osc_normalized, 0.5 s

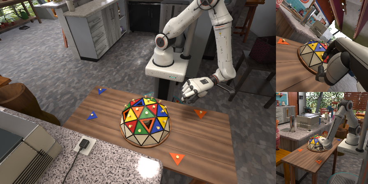R 390 227 133, 31 -44 -84, 60 -60 53, 14, tips 24 41 154, 24 92 156, 9 62 105, -14 57 94, -30 56 85. Base. Camera 1008 186 789, -65 -29 -70, -36 93 -4

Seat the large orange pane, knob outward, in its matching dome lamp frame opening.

[-0.262, 0.488, -0.302, 0.490, 0.307, -0.014, 0.80, 0.000, 0.000, 0.000, 0.000, 0.000, 0.000, 0.000, 0.000, 0.000, 0.000, 0.000, 0.000, 0.000, 0.000, 0.000, 0.000, 0.000, 0.000]
